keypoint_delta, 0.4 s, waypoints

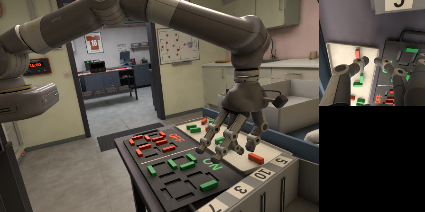R 202 266 513, -4 100 -2, -90 -4 -42, 13, tips 0 -20 175, 30 124 158, 0 16 176, -30 123 158. Camera 337, -3 24 97, 99 11 0

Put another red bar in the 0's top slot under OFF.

R539513526499499501507500503t500501500i500499501m500498500r500500500
